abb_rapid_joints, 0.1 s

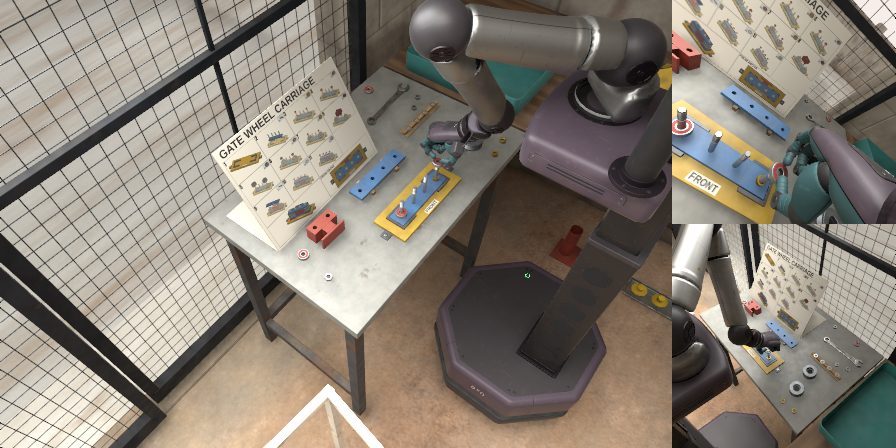R joints -45 76 -21 133 6 -55 40, 358 70 887, 0 0 -100, 100 0 0, 6, tips 18 32 106, 18 62 107, 6 43 74, -10 40 66, -21 39 60. Torso joints 883. Base. Camera -75 898 1883, 42 -42 -81, -76 -65 -6
MoveAbsJ [-45.2,75.7,-21.1,132.9,5.8,-55.4,40.3], vmax, fine, tool0;
g_MoveTo 5.9;
Set_thumb [17.7,31.9,106.2];
Set_index [18.4,62.2,107.5];
Set_middle [5.7,43.4,74.2];
Set_ring [-9.9,40.3,66.1];
Set_little [-21.0,39.4,60.0];
Set_torso [883.4];
Set_base [0.0,0.0,0.0];

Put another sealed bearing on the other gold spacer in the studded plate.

MoveAbsJ [-44.7,76.6,-20.9,132.4,5.4,-56.1,40.4], vmax, fine, tool0;
g_MoveTo 5.8;
Set_thumb [17.6,31.7,106.3];
Set_index [18.3,62.3,107.5];
Set_middle [5.7,43.4,73.9];
Set_little [-21.4,39.3,60.0];
Set_base [0.2,0.2,0.0];
